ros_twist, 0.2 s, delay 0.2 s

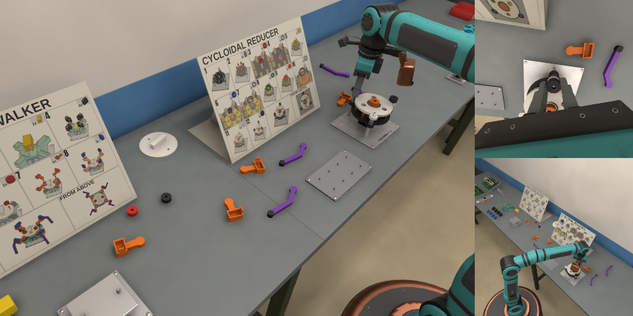R 683 -45 105, -1 0 -100, 65 -76 0, 25. Base. Camera -38 772 741, 63 -36 -69, -43 -90 7

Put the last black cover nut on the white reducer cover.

twist: {linear: {x: 0.001, y: 0.001, z: 0.003}, angular: {x: -0.02, y: -0.03, z: -0.02}}
gripper: {position: 0.040}
cmd_vel: {linear: {x: 0.000, y: 0.000}, angular: {z: 0.00}}
